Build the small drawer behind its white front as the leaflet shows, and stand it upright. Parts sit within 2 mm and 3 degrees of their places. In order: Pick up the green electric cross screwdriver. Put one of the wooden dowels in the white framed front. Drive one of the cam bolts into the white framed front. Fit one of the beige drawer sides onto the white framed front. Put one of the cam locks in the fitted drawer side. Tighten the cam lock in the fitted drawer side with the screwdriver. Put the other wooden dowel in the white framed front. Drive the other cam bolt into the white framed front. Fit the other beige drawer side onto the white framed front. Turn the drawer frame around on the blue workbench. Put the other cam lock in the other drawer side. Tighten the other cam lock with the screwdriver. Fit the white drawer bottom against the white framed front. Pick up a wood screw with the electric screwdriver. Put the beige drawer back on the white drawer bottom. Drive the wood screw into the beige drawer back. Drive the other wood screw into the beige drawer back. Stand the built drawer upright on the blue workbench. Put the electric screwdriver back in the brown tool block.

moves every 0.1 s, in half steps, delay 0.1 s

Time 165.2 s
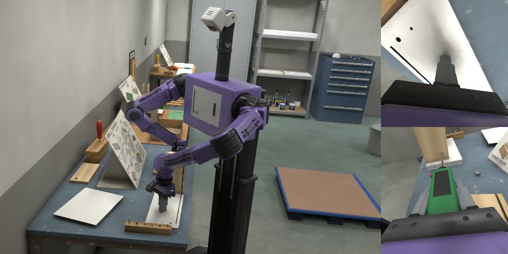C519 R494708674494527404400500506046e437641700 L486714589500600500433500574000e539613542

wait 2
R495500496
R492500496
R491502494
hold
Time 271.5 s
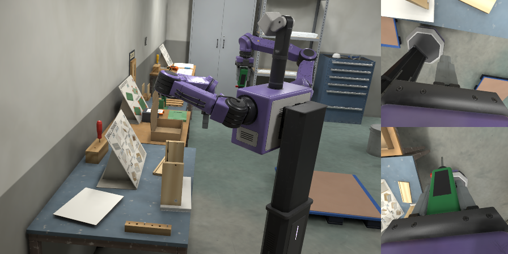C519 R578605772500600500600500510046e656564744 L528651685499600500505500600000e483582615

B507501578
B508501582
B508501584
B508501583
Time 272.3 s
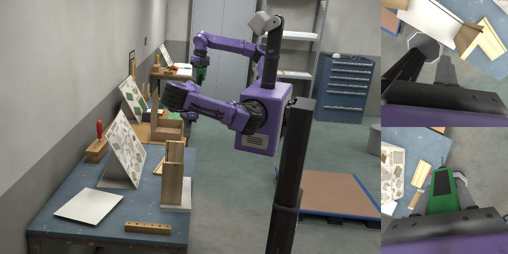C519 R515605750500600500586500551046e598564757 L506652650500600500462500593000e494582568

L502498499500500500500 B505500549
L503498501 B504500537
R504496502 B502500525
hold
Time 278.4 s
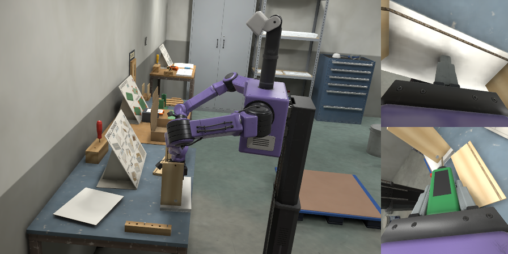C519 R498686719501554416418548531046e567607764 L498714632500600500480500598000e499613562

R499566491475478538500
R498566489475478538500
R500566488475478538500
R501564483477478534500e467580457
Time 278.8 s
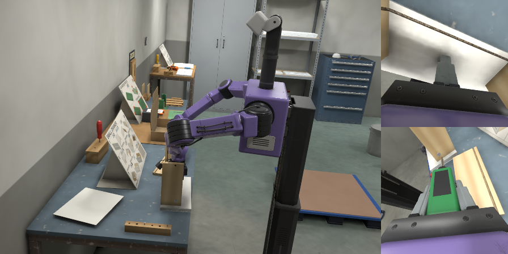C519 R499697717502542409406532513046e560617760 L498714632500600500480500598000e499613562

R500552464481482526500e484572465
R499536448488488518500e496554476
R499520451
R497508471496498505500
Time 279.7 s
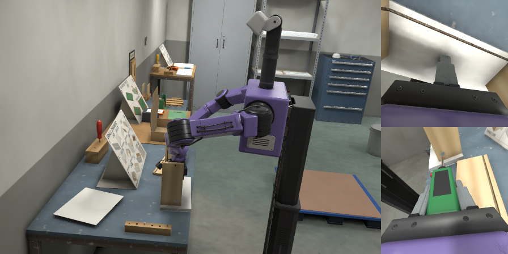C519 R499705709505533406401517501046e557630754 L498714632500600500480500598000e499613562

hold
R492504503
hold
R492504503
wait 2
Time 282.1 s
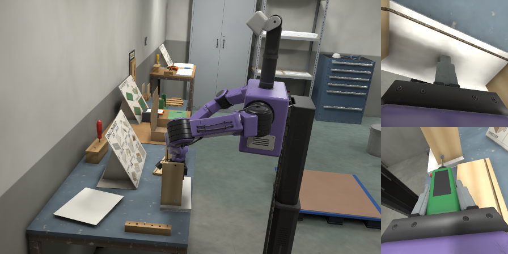C519 R499705703505533406401517501046e556630754 L498714632500600499480501598000e499613562

R496500501 L496502501500500500510
L496502501500500500505
hold
hold
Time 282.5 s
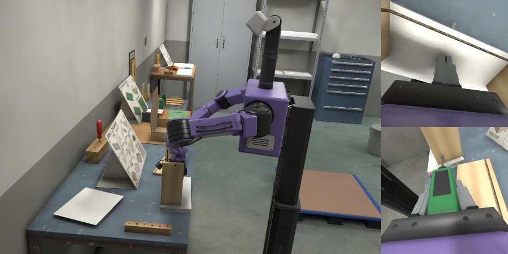C519 R498706703506533406402517500046e556630754 L498713632500600499480501598000e499613562

hold
L497506499
L497510499
L499514498
L499518498
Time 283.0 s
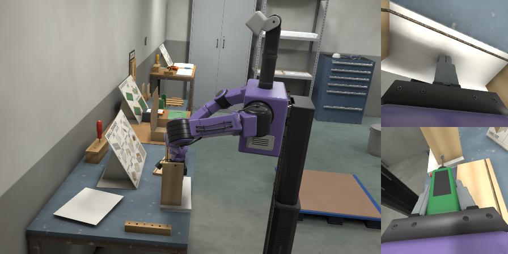C519 R498705703506533406402517500046e556630754 L498713632500600499480501598000e499613562

L499522498
L499526498
hold
hold
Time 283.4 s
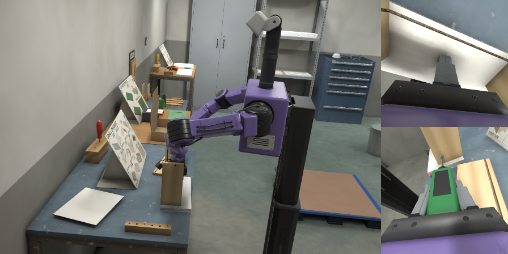C519 R498705703505533406401517501046e556630754 L498714632500600500480500598000e499613562

hold
R497502495
R497500492
R496500491
R497500488
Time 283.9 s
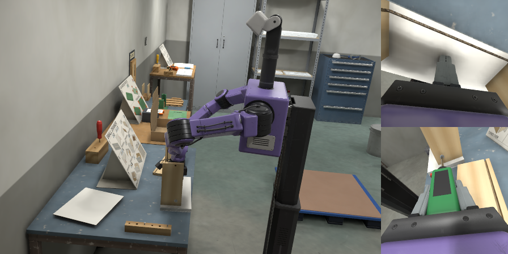C519 R499705703505533406401517501046e557630754 L498714632500600500480500598000e499613562

R497500485
R498500482
R496500479
R496500476
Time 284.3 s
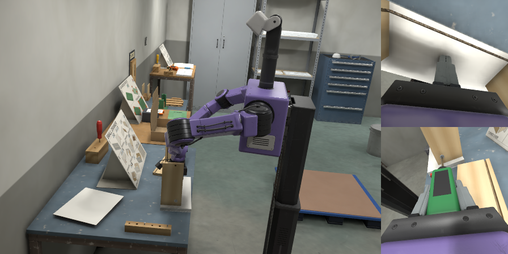C519 R499705703504533406401517501046e557630754 L498714632500600499480501598000e499613562

hold
hold
hold
hold
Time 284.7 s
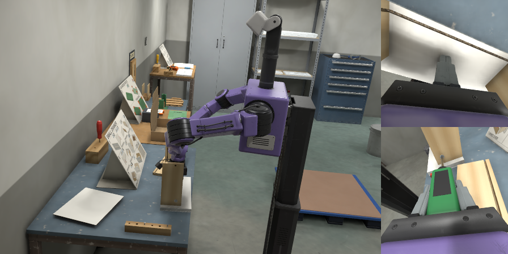C519 R498705703504534406401515501046e557630754 L498713632500600499480501598000e499613562

hold
hold
hold
R498502494
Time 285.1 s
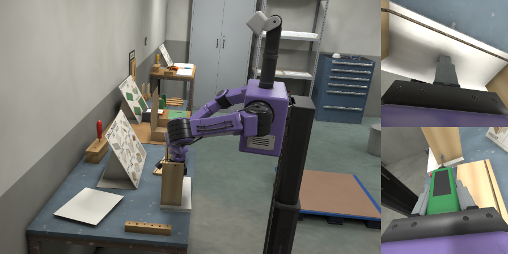C519 R498705703504534406401515501046e557630754 L498713632500600499480501598000e499613562

R498502511
R496500531
R496494548 L499522498
R496468563503500501500 L499498498
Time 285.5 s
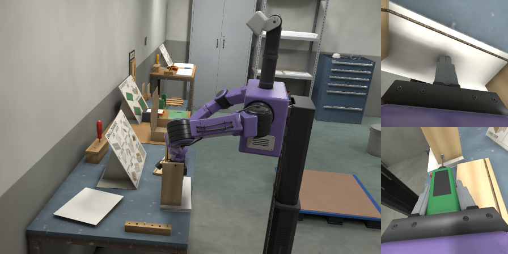C519 R498705705505533406401517500046e556630754 L498714632500600500480500598000e499613562

R496438567508500502500 L497468499
R492412553519498507500 L487438502499504503500
R493400533530496509500 L471410503502510506500
R492398517539494512500 L438406500502518513500
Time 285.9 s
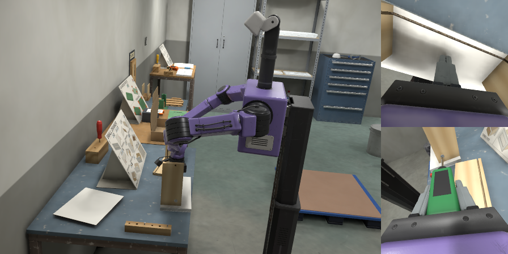C519 R497696715505539408401516501046e560624758 L497708633500600499481501598000e499611561

R489400509543494515500 L405410500502526518500
R486402507543494515500 L379416501503532522500
R484404508543494515500 L369418500503536522540
R485404510545494514500 L371422493502538525540
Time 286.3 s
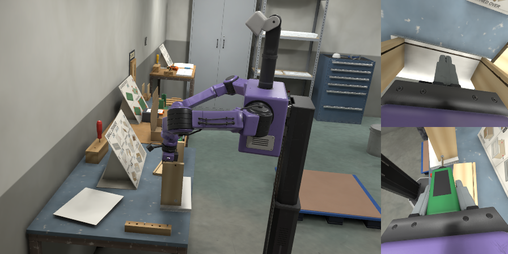C519 R496680717504560420400507501046e568611764 L482694633490599502495498600000e499601559

R488402510545492514500 L377424480500538529540
R489402512547492513500 L391432461498540530540
R488400510545490511500 L403442447496540531540
R488400510545490511500 L417452432495540532540
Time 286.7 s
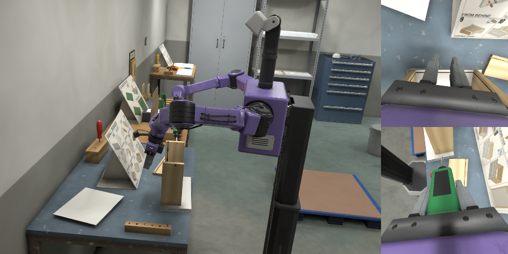C519 R494665719501579438400500498046e573602767 L462682630476597505517499599040e501594555

R486400512544490509500 L428460423495540532540
R487400513546490508500 L435466419492540532515
R487400513546490508500 L442472419492540532500
R489398512548490507500 L447484427489538534500
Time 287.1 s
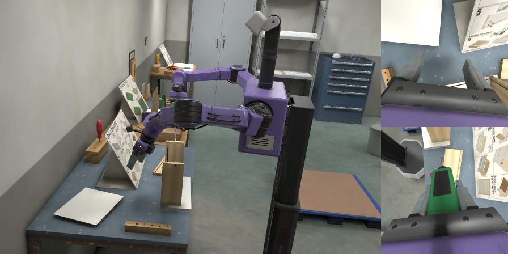C519 R491649721499592460400496492046e573595766 L450675618461592509538507592082e505590545

R487398513547490505500 L454496434486538533500
R487396513547488505500 L459508445484536534500
R487396513545488504500 L464516452483536533500
R487394513545488504500 L466524460481534534500
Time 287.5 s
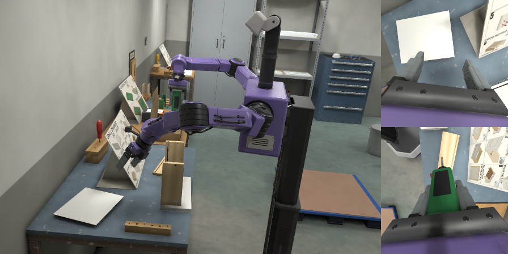C519 R489633723497599485401495485046e569586763 L443674607447584513554522581082e510590537

R487394513547488503500 L471528464481532534500
R487392513547488503500 L475532469480532535500
R489398512545488504500 L477536472480532535500
R491424508533492502500 L476538475480530535500
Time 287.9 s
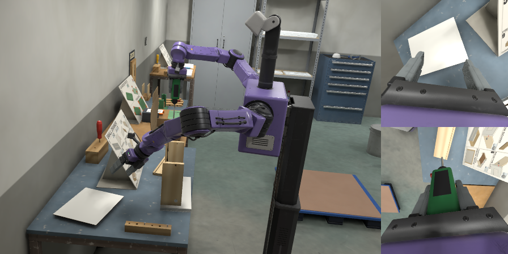C519 R487616726495599511403498477046e565574758 L438679601435574515562541566082e511593533

R495456503 L477538477478530536500
L481534479478530536500
L483532482476530537500
L488528486476528537500
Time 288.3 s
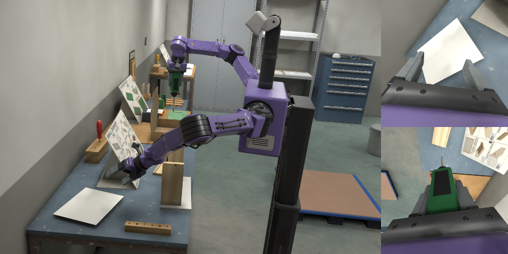C519 R486608726494597522403499475046e564567753 L434685598424562519562561549082e512599532

L493524490475526538500
R502498499502500499500 L499518496475522538500
L503514501472522538500
R502498499 L508510504472520538500
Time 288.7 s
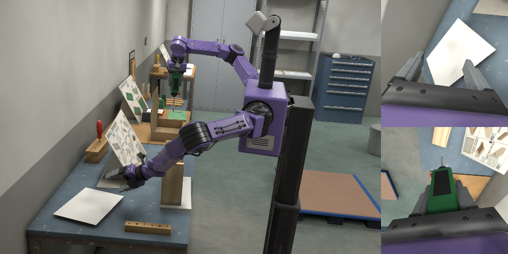C519 R487609726494597522403500475046e564567753 L433689596416549522553579531082e513605531

L510508508470518539500
L513506508470516539500
L514506510470516539500
L514506510470516539500
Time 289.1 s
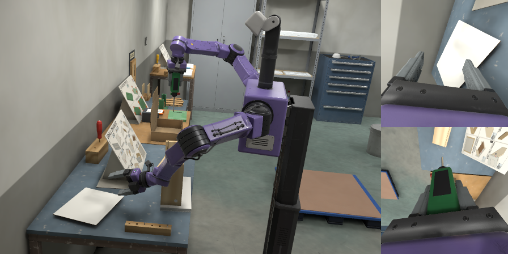C519 R487609726494597522403500475046e563566753 L434690597409534524537592512082e511610533

L514504510472516538500
L510504508480512528500
hold
hold
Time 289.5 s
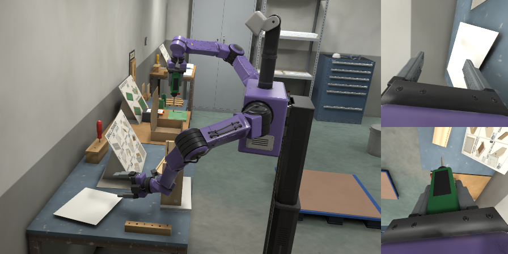C519 R487609726494597522403500475046e563566753 L436691599406520528520598495082e510614536

hold
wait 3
R504496499
hold
hold
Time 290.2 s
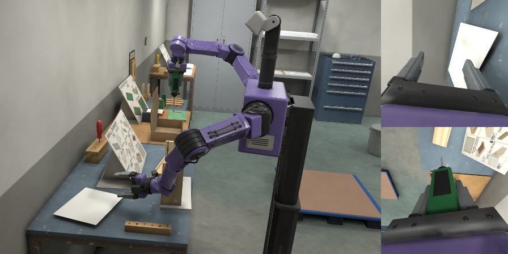C519 R487609726494597522403500475046e564566753 L436691599406519528519598495082e510614536

hold
R502498499
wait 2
L501518502e501516504
L501536504
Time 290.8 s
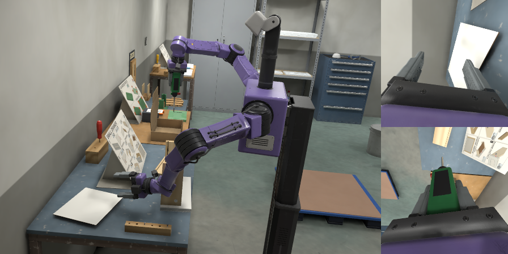C519 R487609726494597522403500475046e564566753 L436691599406519528519598495082e510614536

L503554508
L503558508500498500500
L503560508
L502556506
